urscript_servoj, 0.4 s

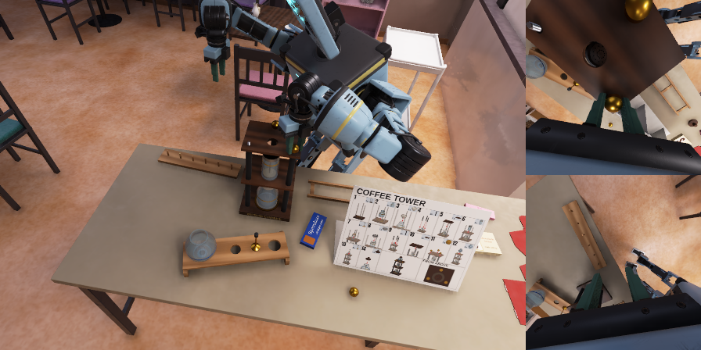R joints 146 42 -91 103 -63 104 -61, 446 -199 389, -1 -1 -100, -82 -58 1, 42. L joints 139 54 -83 116 113 -106 -30, 408 248 358, 0 0 -100, -99 12 0, 28. Torso joints 410. Base. Camera 881 766 993, -38 -55 -74, -85 52 5
servoj([2.5521, 0.7352, -1.5890, 1.8051, -1.1036, 1.8074, -1.0657]) # right
rq_move(158) # right
servoj([2.4195, 0.9390, -1.4475, 2.0233, 1.9808, -1.8552, -0.5310]) # left
rq_move(190) # left
set_torso([0.410])
set_base([0.000, 0.000, 0.0000])

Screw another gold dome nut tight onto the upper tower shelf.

servoj([2.4218, 0.9309, -1.4525, 2.0231, 1.9756, -1.8630, -1.3117]) # left
rq_move(201) # left
set_base([0.000, 0.000, 0.0001])
